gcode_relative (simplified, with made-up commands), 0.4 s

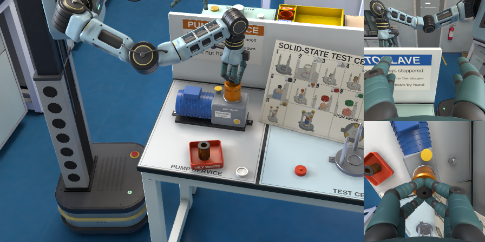R 593 -250 998, -1 0 -100, 48 88 0, 0, tips 19 -7 129, 19 7 129, -19 8 130, -19 -8 130. L 441 110 1094, -22 -97 -11, -98 22 -1, 112, tips 19 66 131, 19 -66 131, -19 -66 131, -19 66 131. Base. Camera 503 -1635 2050, -5 74 -67, 100 3 -5

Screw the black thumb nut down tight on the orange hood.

T1 G91 G1 X0.4 Y0.3 Z0.3 A-0.5 B0.0 C-12.8 S26.4
T1 M100 (thumb) -1.0 -20.1 5.0
T1 M100 (index) 0.0 25.5 7.5
T1 M100 (middle) 0.0 28.0 8.3
T1 M100 (ring) 0.0 -26.8 8.3
